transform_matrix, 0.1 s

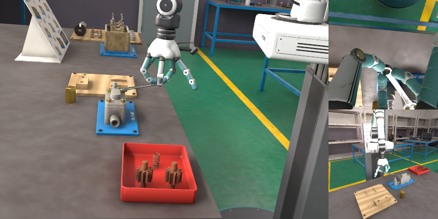R 444 -12 76, 1 4 -100, 58 82 4, 18, tips 0 -8 132, 112 -36 130, 13 18 133, -13 15 132, -112 -36 130. Camera 346 1198 441, 6 -94 -35, -99 -10 9
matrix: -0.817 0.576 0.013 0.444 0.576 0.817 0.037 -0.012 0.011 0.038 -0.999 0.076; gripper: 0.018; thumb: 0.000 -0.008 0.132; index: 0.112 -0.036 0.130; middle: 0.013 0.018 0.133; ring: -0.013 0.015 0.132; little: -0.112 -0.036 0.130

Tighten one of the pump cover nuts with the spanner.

matrix: -0.772 0.635 0.015 0.437 0.635 0.772 0.036 -0.003 0.011 0.037 -0.999 0.077; gripper: 0.003; thumb: 0.000 0.005 0.119; index: 0.112 -0.036 0.129; middle: 0.005 0.007 0.123; ring: -0.003 0.005 0.123; little: -0.112 -0.036 0.129
